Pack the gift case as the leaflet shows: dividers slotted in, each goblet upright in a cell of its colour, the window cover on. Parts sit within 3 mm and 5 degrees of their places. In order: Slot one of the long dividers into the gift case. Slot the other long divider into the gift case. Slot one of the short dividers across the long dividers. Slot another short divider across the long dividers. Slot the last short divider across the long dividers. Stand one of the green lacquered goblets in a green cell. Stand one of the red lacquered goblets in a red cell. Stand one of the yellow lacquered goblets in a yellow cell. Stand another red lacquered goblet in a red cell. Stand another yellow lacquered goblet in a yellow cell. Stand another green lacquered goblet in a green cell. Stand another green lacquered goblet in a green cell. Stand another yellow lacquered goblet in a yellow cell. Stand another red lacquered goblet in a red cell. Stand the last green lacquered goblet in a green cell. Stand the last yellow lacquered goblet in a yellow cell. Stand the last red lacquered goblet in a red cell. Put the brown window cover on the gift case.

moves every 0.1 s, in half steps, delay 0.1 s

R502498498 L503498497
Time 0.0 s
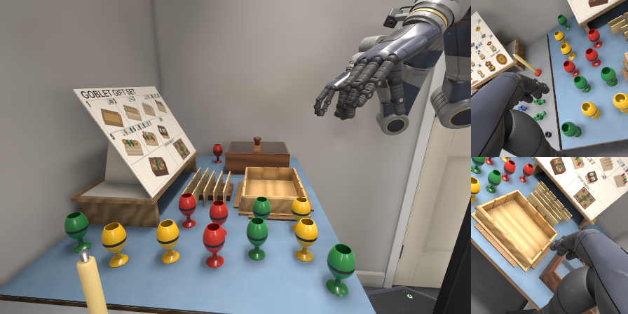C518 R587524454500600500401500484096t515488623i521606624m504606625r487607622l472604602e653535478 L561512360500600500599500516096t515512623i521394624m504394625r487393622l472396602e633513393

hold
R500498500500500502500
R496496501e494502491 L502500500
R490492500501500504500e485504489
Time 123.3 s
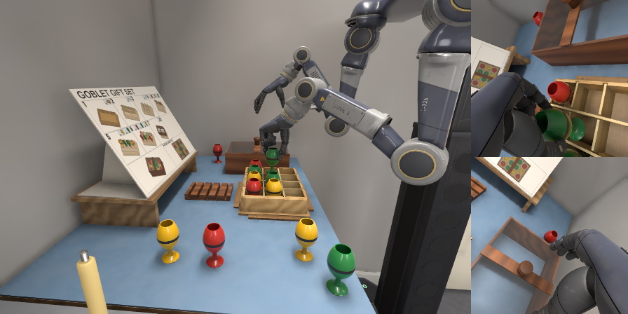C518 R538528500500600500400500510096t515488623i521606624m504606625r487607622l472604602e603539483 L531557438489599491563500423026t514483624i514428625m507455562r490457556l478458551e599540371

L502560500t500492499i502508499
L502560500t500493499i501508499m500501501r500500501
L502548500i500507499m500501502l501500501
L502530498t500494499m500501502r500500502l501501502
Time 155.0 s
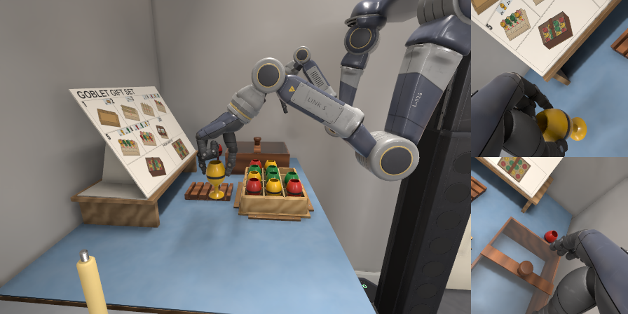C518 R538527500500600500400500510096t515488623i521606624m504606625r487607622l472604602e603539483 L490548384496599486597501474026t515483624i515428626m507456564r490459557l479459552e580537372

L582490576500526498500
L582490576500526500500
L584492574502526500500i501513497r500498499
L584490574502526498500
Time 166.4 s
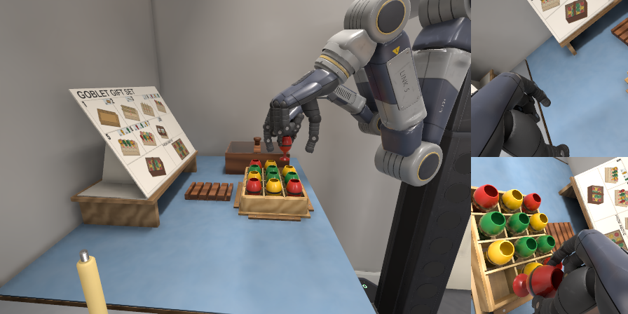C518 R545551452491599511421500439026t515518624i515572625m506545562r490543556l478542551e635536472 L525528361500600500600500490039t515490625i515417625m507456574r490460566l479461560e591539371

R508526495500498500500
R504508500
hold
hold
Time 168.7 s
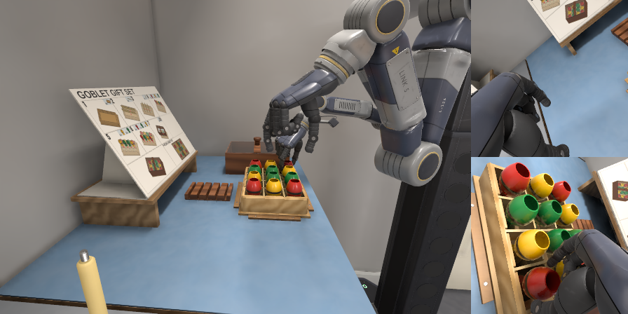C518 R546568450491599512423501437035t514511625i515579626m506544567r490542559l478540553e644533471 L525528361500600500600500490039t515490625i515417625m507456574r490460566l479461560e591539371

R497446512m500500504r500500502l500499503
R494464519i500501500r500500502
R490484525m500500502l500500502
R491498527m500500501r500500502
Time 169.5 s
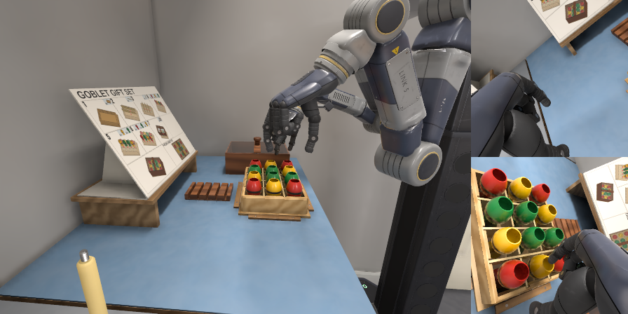C518 R543558456491599512423501437039t515510625i515583626m506543574r490540565l478538559e637536471 L525528361500600500600500490039t515490625i515417625m507456574r490460566l479461560e591539371

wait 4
R502500502
hold
hold
R502500500
Rt500499500i501502500m500500501
Rt500495501i502507501m499501512
Rt500487500i505515500m498514534
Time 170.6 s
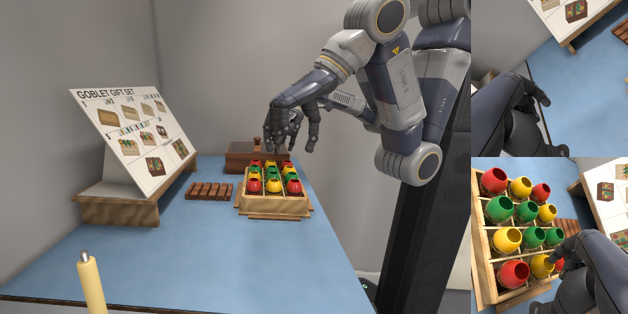C518 R543558456491599512423501437040t515509625i515585626m506543575r491540566l478538559e637536471 L525528361500600500600500490039t515490625i515417625m507456574r490460566l479461560e591539371

Rt500482499i506517499m499537546
Rt500484498i506513498m501557535
Ri504507498m502546515
Rm501527501
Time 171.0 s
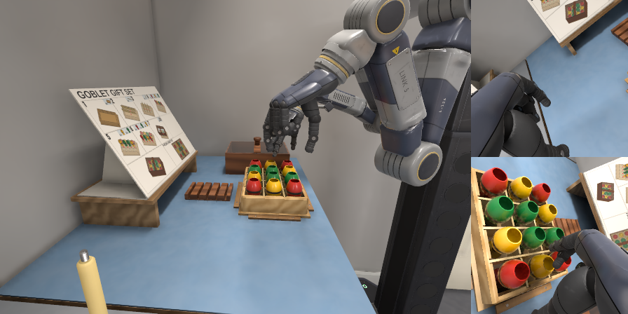C518 R543558456491599512423501437093t515490624i522604625m505590626r491540566l478538559e637536471 L525528361500600500600500490039t515490625i515417625m507456574r490460566l479461560e591539371

hold
hold
R495494513500510502500t500508501i500494500m500491500
R489488527500522502500t500516501i500490500m500488500
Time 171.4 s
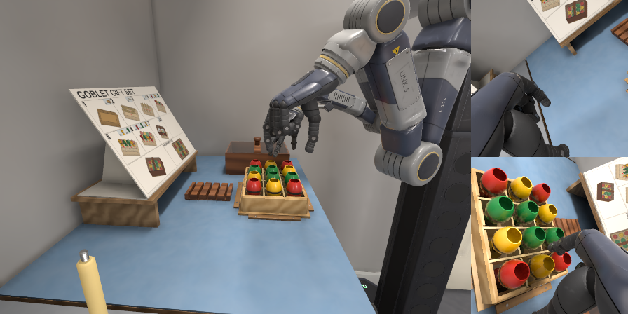C518 R543558456491599512422501437096t515488623i523602626m506606625r491540566l478538559e637536471 L525528361500600500600500490039t515490625i515417625m507456574r490460566l479461560e591539371

R486482538500532502500t500515501i500490500m500488500
R484480544500536502500t500512500i500491499m500488500
R483478546500538504500t500506500i500491500m500489500
R481478546500538504500t500505500i500496500m500495500
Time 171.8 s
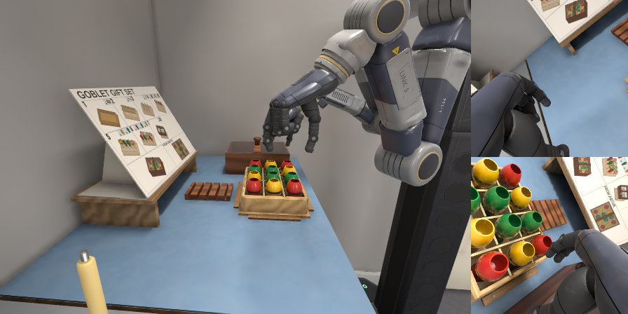C518 R540554465493599514409499458067t515506624i523588625m506589625r491540566l478538559e635536471 L525528361500600500600500490039t515490625i515417625m507456574r490460566l479461560e591539371

R482478544500538504500
R482480544500538504500t500505500i500499500m500499500r500500499l500501499
R482480544502536504500t500501500i500499500r499500500l500501500
R483478546502536502500t500503500i500497500m500497500r500500499l501501499
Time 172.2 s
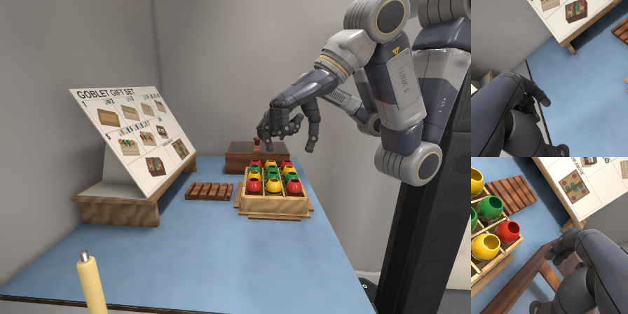C518 R535550475494599516401497486059t515511624i523585626m506585625r490540565l478539559e631537471 L525528361500600500600500490039t515490625i515417625m507456574r490460566l479461560e591539371

R483478546500538502500t500499500i501499500m500499500r500500501l501500501
R481480546500538504500
R483480546500538504500
R482478544500538504500t500499500
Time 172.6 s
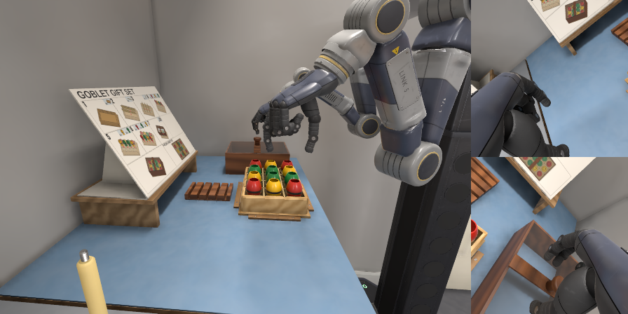C518 R531545485497598518401495514058t515511624i524584626m506584625r490540566l479539560e623539474 L525528361500600500600500490039t515490625i515417625m507456574r490460566l479461560e591539371

R482478544500538504500
R482480544500536502500
R482480544500536502500
R484486542502534502500
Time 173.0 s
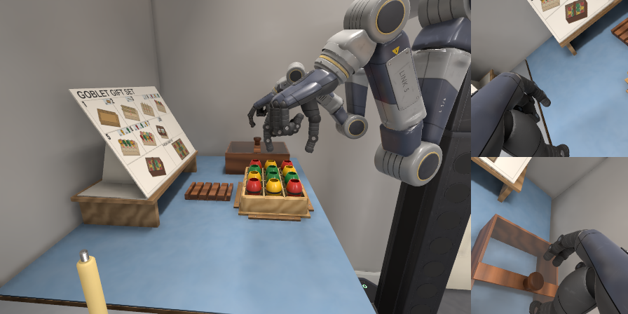C518 R527541495500598518409493541058t515510624i524584626m506584625r490540566l479539560e613540478 L525528361500600500600500490039t515490625i515417625m507456574r490460566l479461560e591539371

R487506533502528502500
R492528525500520502500
R497544514500510502500
R501552506500504502500
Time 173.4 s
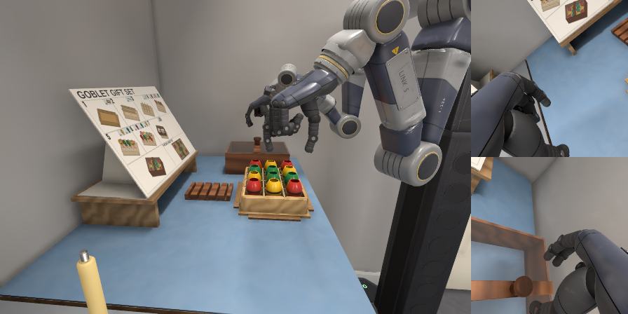C518 R524544501502598518419491558058t515510624i524584626m506584625r490540566l479539560e608540479 L525528361500600500600500490039t515490625i515417625m507456574r490460566l479461560e591539371

R502534500
hold
hold
R500500500
R502502500t500504500i500496500m500496500
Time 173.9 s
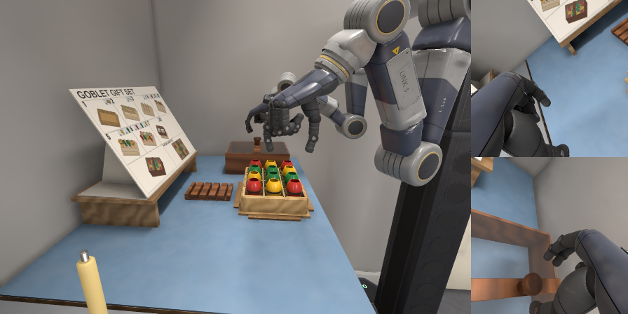C518 R524550502502598518419491558058t515510624i524584626m506584625r490540566l479539560e612540478 L525528361500600500600500490039t515490625i515417625m507456574r490460566l479461560e591539371

R502514500t500505500i500495500m500495500
R502526500i500495500m500495500
R502532500t500504500i500495500m500495500
R502532500t500504500i500495500m500495500
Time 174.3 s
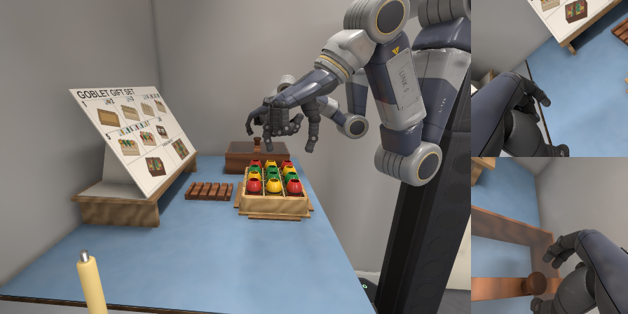C518 R524553502502598518419491558049t515515624i524579626m506579625r490540566l479539560e614540477 L525528361500600500600500490039t515490625i515417625m507456574r490460566l479461560e591539371

R502530500t500504500i500494500m500495500
R502526500t500504500i500494500m501495500
R504516500t500504500i500494500m501495500
Rt499504500i500494500m500495500
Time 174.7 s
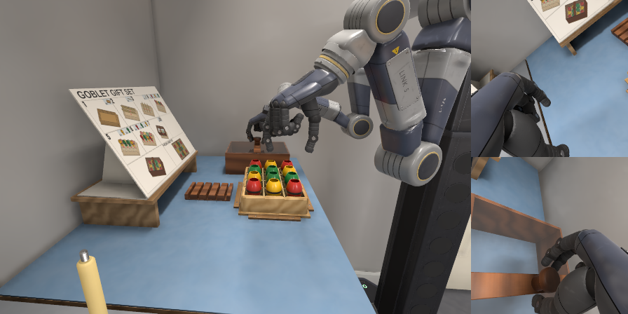C518 R524560501502598518419491558038t516519624i524572626m506573625r490540566l479539560e617540476 L525528361500600500600500490039t515490625i515417625m507456574r490460566l479461560e591539371

Rt499504500i500494500m500495500
Rt500505500i500494500m500495500
Rt500505500i500494500m500495500
Rt500505500i500494500m500495500
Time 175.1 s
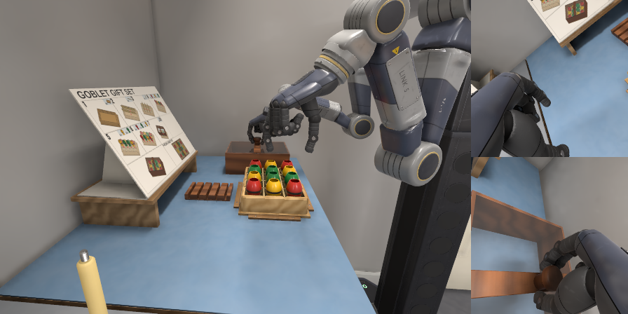C518 R524560501502598518419491558026t515524625i524564626m507566625r490540566l479539560e618540476 L525528361500600500600500490039t515490625i515417625m507456574r490460566l479461560e591539371

Rt500505500m500495500
Rt500505500i499499500m500494500
Rt500502499i499496499m500499499
Rt501508498i499493498m500497498r500500499l500500499
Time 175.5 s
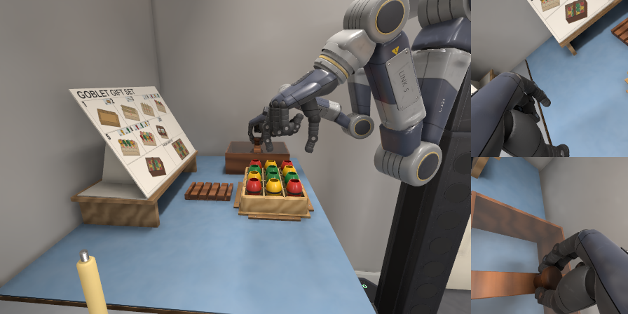C518 R524560501502598518419491558017t515529625i524561626m507562626r490540566l479539560e618540476 L525528361500600500600500490039t515490625i515417625m507456574r490460566l479461560e591539371

Rt501514496i498490497m499494497r500500497l500500497
Rt501515496i498490497m499492497
Rt501516496i498490497r500500497l501500497
Rt502516495r500500497
Rr500500497l501500498
Rt502517495m500492497r500500497l500500498
R500496500r500500497l500500498
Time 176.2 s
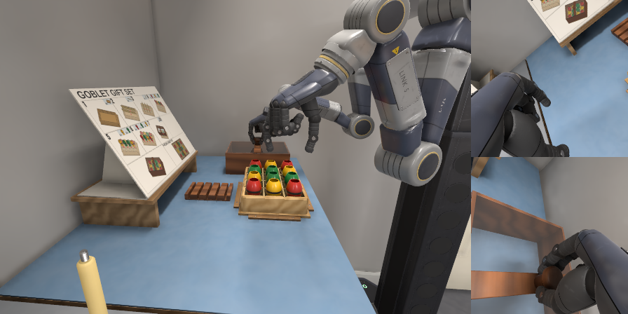C518 R524560501502598518419491558014t515530624i524559626m506561625r490540561l480539555e618540476 L525528361500600500600500490039t515490625i515417625m507456574r490460566l479461560e591539371

Rl500500498
Ri498490496m500492496r500501498l500501498
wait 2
Rt503517495i498492498r499501499
hold
Rt502517495i497491497
R502496500
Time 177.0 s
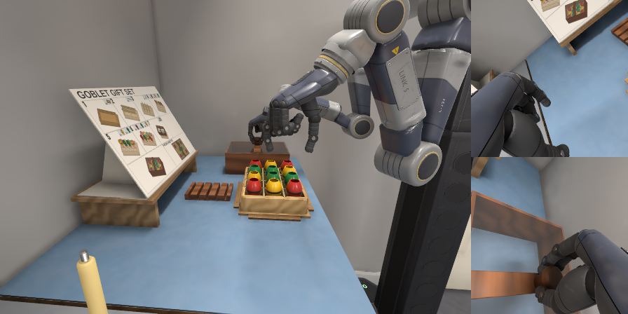C518 R524560501502598518419491558014t515530624i524559626m506560625r490542557l479540552e618540476 L525528361500600500600500490039t515490625i515417625m507456574r490460566l479461560e591539371

hold
Ri499493498
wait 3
R502482500
R502466500
R502450496500498500500
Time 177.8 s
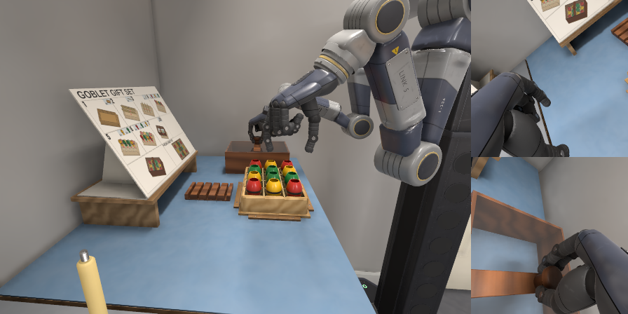C518 R524558502502598518419491558015t516530624i525559626m506561625r490542557l479540552e617540476 L525528361500600500600500490039t515490625i515417625m507456574r490460566l479461560e591539371

R503436490500496500500
R504428483500490500500
R504430479500486500500
R505438471500482500500
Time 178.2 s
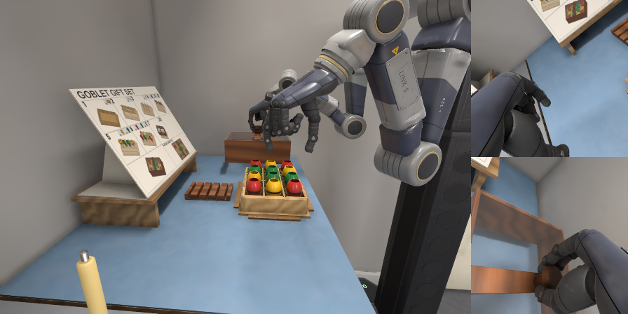C518 R524545499501598518416491554014t516531624i525559626m506560625r490542557l479540552e612540478 L525528361500600500600500490039t515490625i515417625m507456574r490460566l479461560e591539371

R505446465500480500500
R506454459500474500500
R508462455500470500500
R507472451500468500500
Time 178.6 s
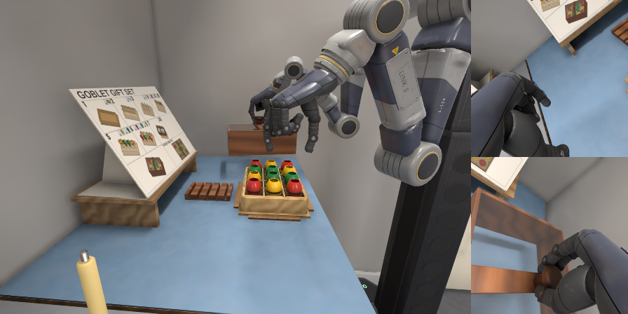C518 R525535491498598518408491538014t516531624i525560626m506560625r490542557l479540552e606540480 L525528361500600500600500490039t515490625i515417625m507456574r490460566l479461560e591539371

R507478449500468500500
R507484447500468500500
R507490447500468500500
R509492449498468500500
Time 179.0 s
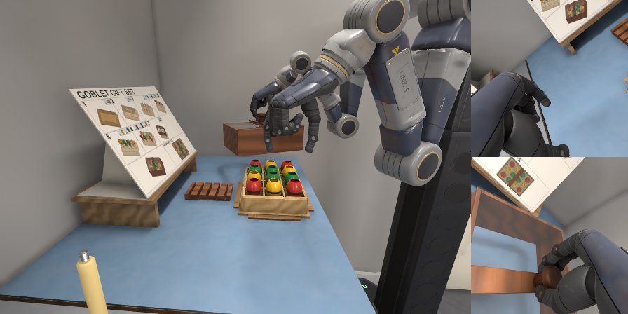C518 R525531480493598518402491515014t516531624i525560626m506560625r490542557l479540552e606540480 L525528361500600500600500490039t515490625i515417625m507456574r490460566l479461560e591539371

R509492449498468500500
R507492449500466500500
R507492449500466500500e493500509
R507490449500468500500
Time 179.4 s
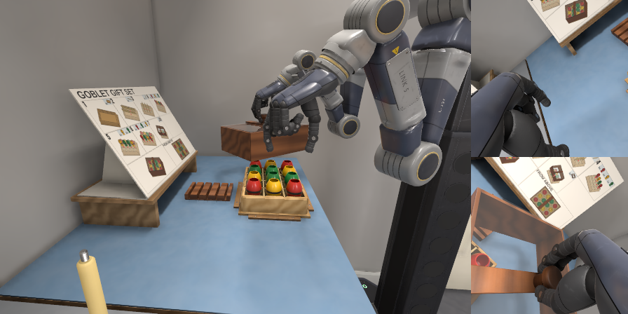C518 R526531469490598515401491490014t516531624i525560626m506560625r490542557l479540552e606540480 L525528361500600500600500490039t515490625i515417625m507456574r490460566l479461560e591539371

R507490449500468500500
R507492447498466500500
R507492449498468500500
R509490449500468500500
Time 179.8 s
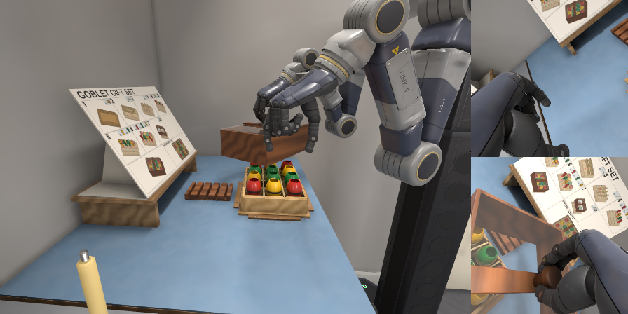C518 R527530457486598512406491466014t516531624i525560626m506560625r490542557l479540552e604540481 L525528361500600500600500490039t515490625i515417625m507456574r490460566l479461560e591539371

R509492449500466500500
R507492449500466500500
R507492449498468500500
R507494449498468500500
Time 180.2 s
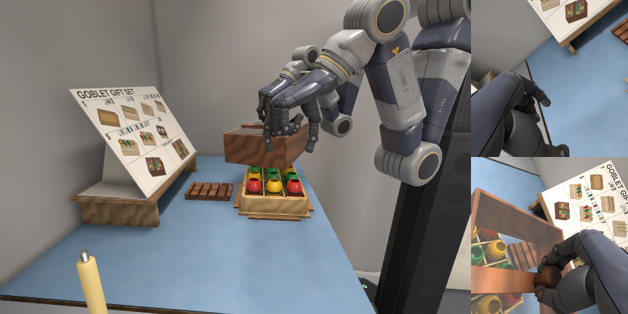C518 R528529446484598509418491443014t516531624i525560626m506560625r490542557l479540552e600539482 L525528361500600500600500490039t515490625i515417625m507456574r490460566l479461560e591539371

R507498451500468500500
R507502451500468500500
R508506455500470500500
R507512465498478500500
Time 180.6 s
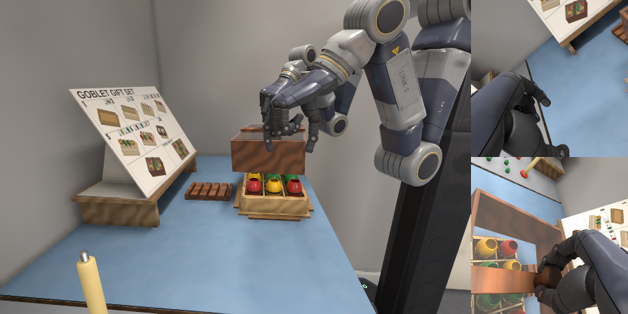C518 R529529435482598505434492425014t516531624i525560626m506560625r490542557l479540552e596538482 L525528361500600500600500490039t515490625i515417625m507456574r490460566l479461560e591539371

R504516478498486500500
R503510490500492500500
R504500498
hold
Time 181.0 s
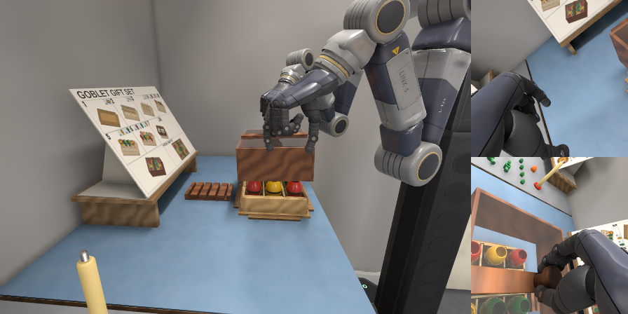C518 R529533430482598503442492419014t516531624i525560626m506560625r490542557l479540552e596538482 L525528361500600500600500490039t515490625i515417625m507456574r490460566l479461560e591539371

hold
hold
hold
R504500502500496504500
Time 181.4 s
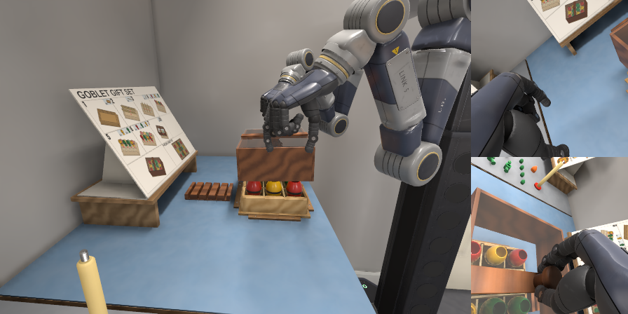C518 R530532430482598503442492419014t516531624i525560626m506560625r490542557l479540552e596538482 L525528361500600500600500490039t515490625i515417625m507456574r490460566l479461560e591539371

R506508501499494508500
R508522501499494508500
R506534501
R504540502
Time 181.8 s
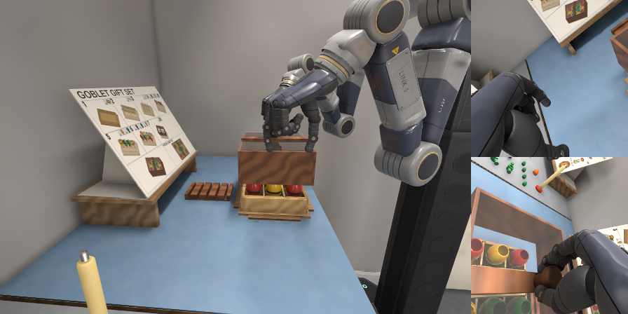C518 R530536430478598501445489417014t516531624i525560626m506560625r490542557l479540552e602539481 L525528361500600500600500490039t515490625i515417625m507456574r490460566l479461560e591539371

R502540500
R502534500
R502524502
R502518502
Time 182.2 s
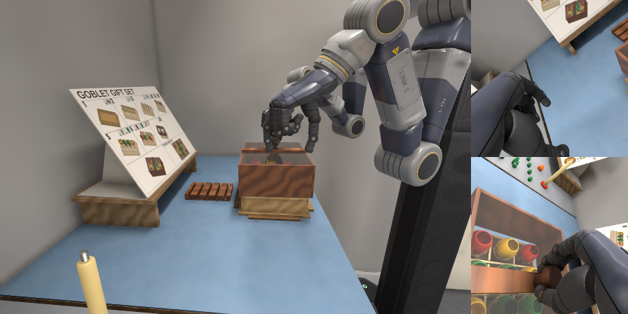C518 R530545430478598501445489417014t516531624i525560626m506560625r490542557l479540552e611540479 L525528361500600500600500490039t515490625i515417625m507456574r490460566l479461560e591539371

R504514502
R504506500
hold
R502496500
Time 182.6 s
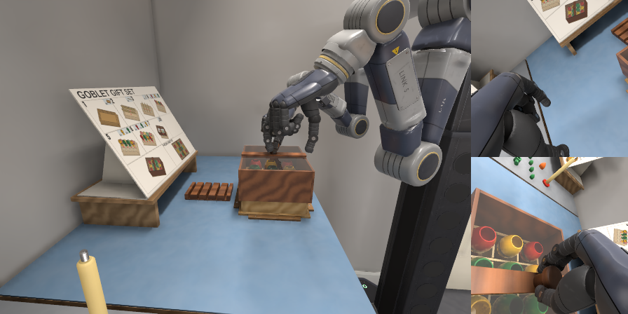C518 R530548430478597502445489417014t516531624i525560626m506560625r490542557l479540552e614540479 L525528361500600500600500490039t515490625i515417625m507456574r490460566l479461560e591539371

hold
R502498502
R502506502
R504516500
R504522500
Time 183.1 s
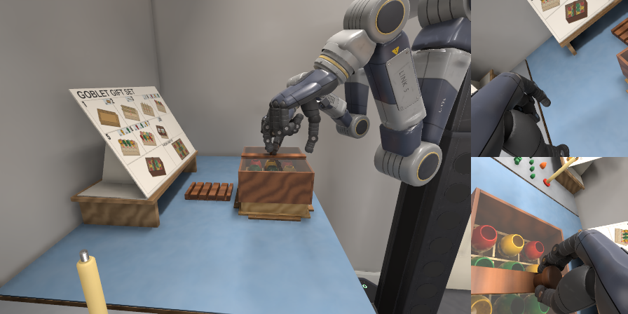C518 R530550430478598501445489417014t516531624i525560626m506560625r490542557l479540552e615540478 L525528361500600500600500490039t515490625i515417625m507456574r490460566l479461560e591539371

R502522502
R502522502
R502520500
R504516500
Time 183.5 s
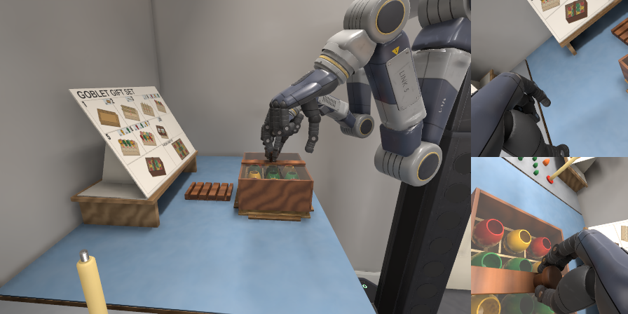C518 R530556431478598502445489417014t516531624i525560626m506560625r490542557l479540552e618540477 L525528361500600500600500490039t515490625i515417625m507456574r490460566l479461560e591539371

R504510500
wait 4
R502498502
hold
hold
R502500500t501508498i499496499m500496498
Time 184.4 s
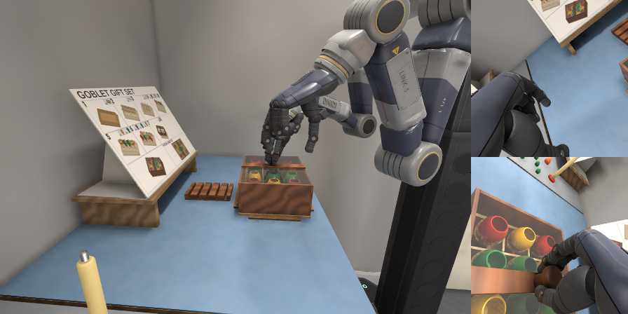C518 R530558430478597501445489417015t516530624i525560626m506560625r490542557l479540552e620540477 L525528361500600500600500490039t515490625i515417625m507456574r490460566l479461560e591539371

Rt500499500i500499500m500499500
Rt500499500i500502500m500502500
Rt500498500i500503500m500503500
R502498502t500497500i500504500m500504500
Rt500492500i499511499m500507500r500500502l500500502
Rt499485500i499517499m500515500r500500504l500499504
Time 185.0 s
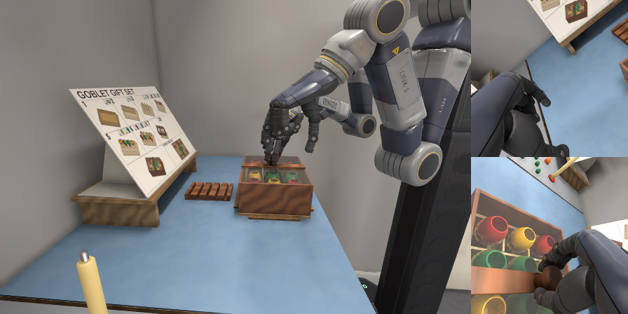C518 R530558430478597502445489417023t516527624i525564627m506565625r490542557l479540552e620540477 L525528361500600500600500490039t515490625i515417625m507456574r490460566l479461560e591539371

Rt499484500i499518499m500517500r500499503l500499502
Rt499490500r500499506l501498503
R502496500l501499503
R502478500r500500504l500500502
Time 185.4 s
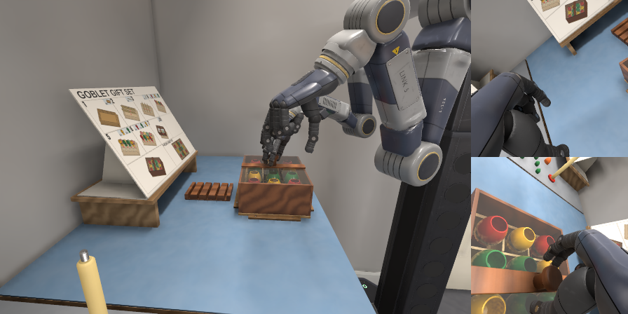C518 R530558430478598501445489417057t515511625i524583625m506582625r490540563l479538556e620540477 L525528361500600500600500490039t515490625i515417625m507456574r490460566l479461560e591539371

R502456502r500500502l500500502
R503438508500502500500
R503428514500506500500i499499500l501500501
R506432523500510498500l500501501
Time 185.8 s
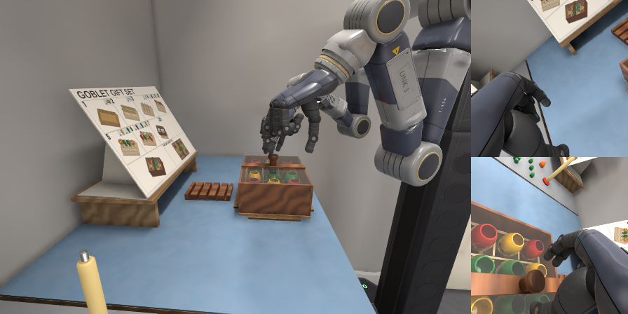C518 R530548431478597502444489418058t515510625i524584625m506583625r490540566l479538559e616540478 L525528361500600500600500490039t515490625i515417625m507456574r490460566l479461560e591539371

R508442535498516496500
R507458550498522496500
R508470559497526494500
R511482569495530494500
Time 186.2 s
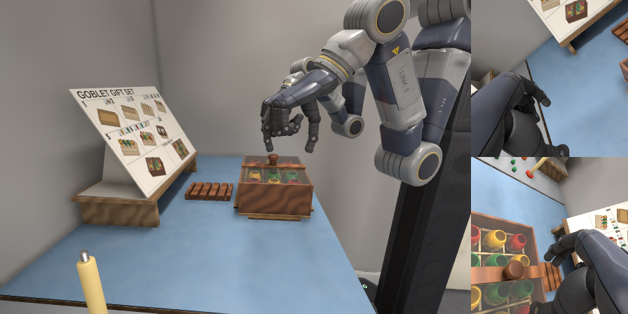C518 R531537440480598503433489426058t515510625i523583625m506583625r490540566l478539560e610540479 L525528361500600500600500490039t515490625i515417625m507456574r490460566l479461560e591539371

R512488575495534494500
R512490579495534492500
R512488579497534492500
R510488579497536494500
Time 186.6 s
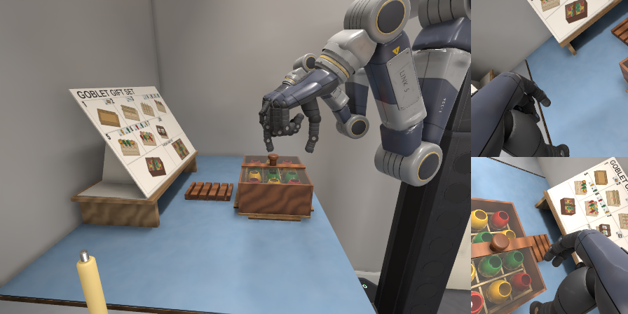C518 R534534457486599503417490446058t515510625i523583625m506583625r490540566l478539560e614540478 L525528361500600500600500490039t515490625i515417625m507456574r490460566l479461560e591539371

R510490579495536494500
R512490579495534492500
R512488579497534492500
R512488579497534494500
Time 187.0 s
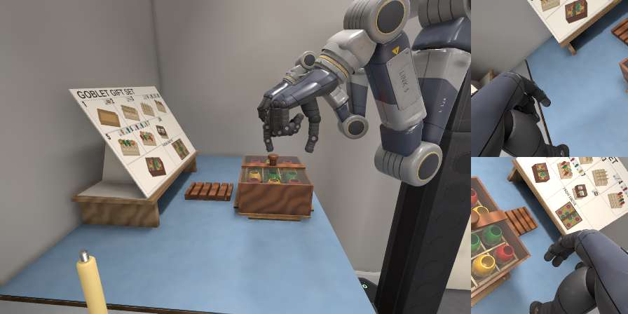C518 R536532474492600503405493470058t515510625i523583625m506583625r490540566l478539560e614540477 L525528361500600500600500490039t515490625i515417625m507456574r490460566l479461560e591539371

R512488579495536494500
R512488579495536492500
R510490577497534492500
R509492565497528494500
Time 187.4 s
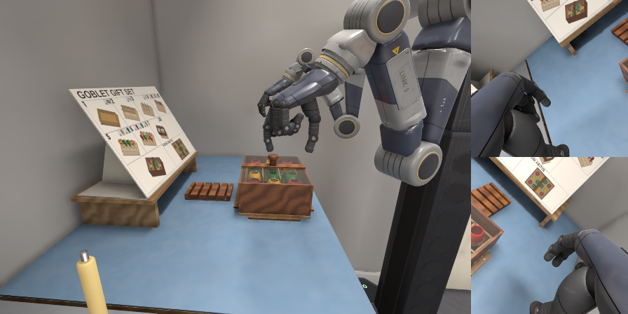C518 R538529491497600501400497497058t515510625i523583625m506583625r490540566l478539560e609540479 L525528361500600500600500490039t515490625i515417625m507456574r490460566l479461560e591539371

R509492549498522496500
R507494525500512498500
R503498508
hold
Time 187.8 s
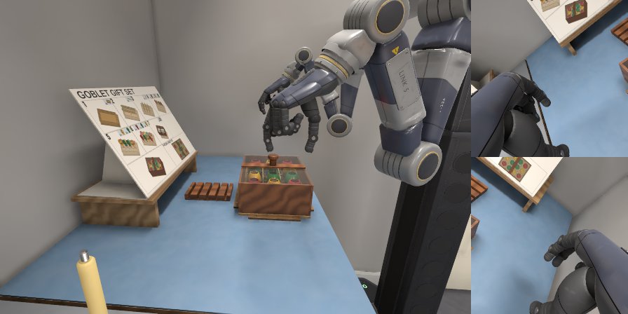C518 R539528500500600500401500510058t515510625i523583625m506583625r490540566l478539560e604540482 L525528361500600500600500490039t515490625i515417625m507456574r490460566l479461560e591539371

hold
hold
hold
hold
